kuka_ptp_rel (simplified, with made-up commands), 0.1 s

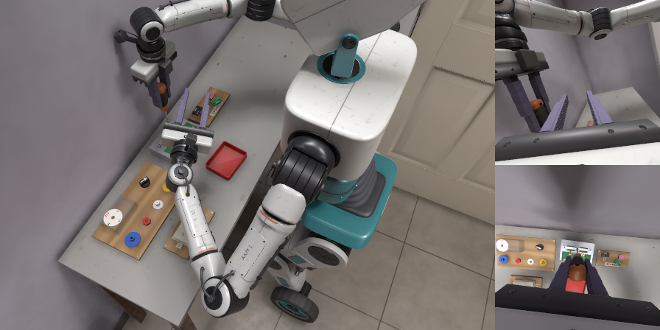R joints 98 -10 -86 50 92 -96 61, 527 82 995, 5 0 -100, -2 -100 -1, 33. L joints 9 49 -27 122 -55 28 -84, 431 46 1019, 37 -93 5, -91 -37 -20, 46. Torso joints 346. Base. Camera -59 656 1887, 25 -47 -85, -88 -47 -1

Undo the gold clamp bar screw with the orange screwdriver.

R: PTP_REL {A1 -0.15, A2 0.09, A3 0.35, A4 0.01, A5 -0.32, A6 -0.31, A7 12.80}
R: GRIP(0.4)
L: PTP_REL {A1 0.14, A2 0.08, A3 -0.04, A4 0.03, A5 0.02, A6 -0.05, A7 0.15}
SET_torso({t1 -0.9})
